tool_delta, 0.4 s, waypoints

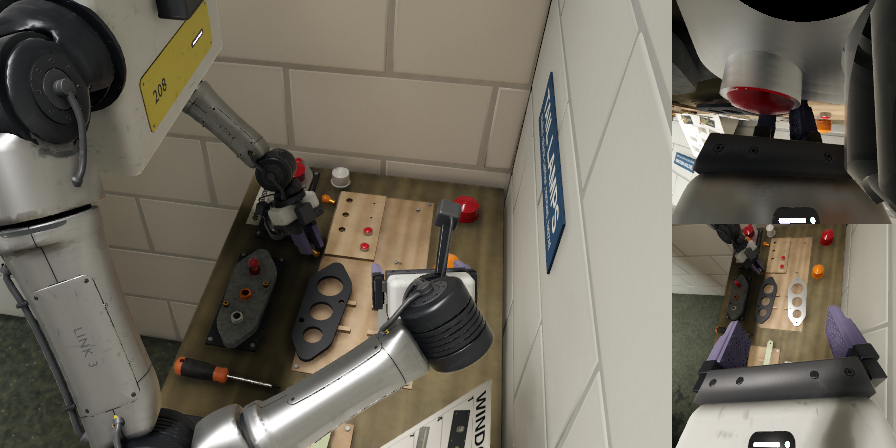R 96 632 546, -5 56 83, 100 1 5, 94. L -65 984 946, 37 84 -40, 74 0 68, 19. Camera 1010, -1 70 72, 100 1 0

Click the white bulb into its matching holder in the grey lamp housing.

R500500500 L483486477502499479481
